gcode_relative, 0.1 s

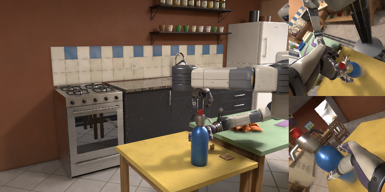R 487 14 144, -33 92 -21, 94 34 0, 96, tips 15 -12 123, 20 103 125, 4 105 126, -13 106 122, -27 101 104. L 475 36 325, 0 0 -100, 76 65 0, 48, tips 18 -13 124, 23 -78 125, 5 -76 125, -10 -40 59, -22 -40 53. Base. Camera -151 1212 641, 64 -74 -20, -76 -65 -1

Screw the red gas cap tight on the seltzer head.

T1 G91 G1 X5.5 Y-15.4 Z5.1
T1 M100 (index) 0.9 -0.3 -0.3
T2 G91 G1 X-7.4 Y-0.7 Z14.5 A0.0 B0.0 C0.0 S51.0
